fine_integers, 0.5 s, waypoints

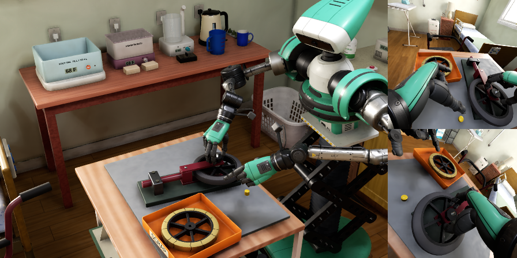R 522 40 113, 0 1 -100, 86 52 1, 50, tips 15 14 125, 24 79 125, 7 79 125, -10 40 66, -21 39 60. L 512 223 164, 21 -71 -67, -96 -28 0, 72, tips 15 13 123, 15 -105 124, 7 -44 74, -10 -40 66, -22 -39 60. Base. Camera 1032 1345 1053, -26 -82 -50, -95 32 -2
52178,4039,11310,-15434,-27294,-166,5034,1480,1398,12470,2401,7935,12510,657,7930,12539,-1019,3988,6619,-2121,3868,5982,51235,22258,16432,19941,-15039,8892,7209,1536,1261,12289,1549,-10530,12387,659,-4366,7426,-972,-4010,6598,-2154,-3872,5974,0,0,0

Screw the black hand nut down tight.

52344,3961,11345,-12178,-28893,-125,3619,1489,1715,12458,2300,7755,12512,654,7638,12521,-1018,4089,6619,-2121,3968,5982,51246,22245,16430,19944,-15040,8889,7209,1547,1265,12295,1553,-10592,12388,658,-4367,7437,-975,-4020,6544,-2136,-3871,5979,-10,-7,-2
